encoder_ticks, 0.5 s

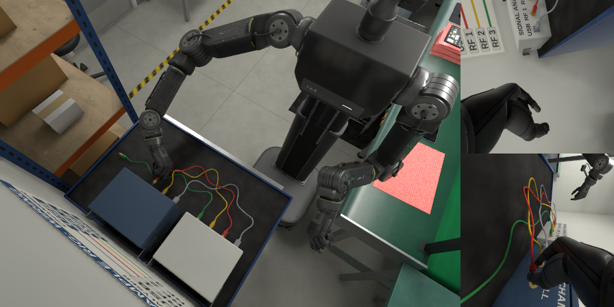R joints 28 60 -43 76 127 -41 -141, 569 -359 58, 76 4 -65, -6 100 0, 2, tips 13 29 104, 13 49 106, 6 38 52, -9 36 47, -18 35 43. L joints 0 12 -25 129 -36 -80 -22, 466 208 135, 35 74 -57, -91 42 0, 13, tips 13 -21 104, 12 -57 106, 5 -36 62, -8 -33 56, -18 -33 49. Torso joints 915. Base. Camera 714 20 958, -37 -23 -90, -57 82 3
2368,2733,1562,2907,3494,1585,446,2,13,29,104,13,49,106,6,38,52,-9,36,47,-18,35,43,2047,2185,1758,3513,1644,1142,1795,13,13,-21,104,12,-57,106,5,-36,62,-8,-33,56,-18,-33,49,915,0,0,2048

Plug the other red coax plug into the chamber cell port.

2404,2720,1533,2877,3501,1580,438,0,14,40,101,15,37,101,6,38,52,-9,36,47,-18,34,44,2047,2185,1758,3513,1644,1142,1795,13,13,-21,104,12,-57,105,5,-36,62,-8,-33,56,-18,-33,49,915,0,0,2048
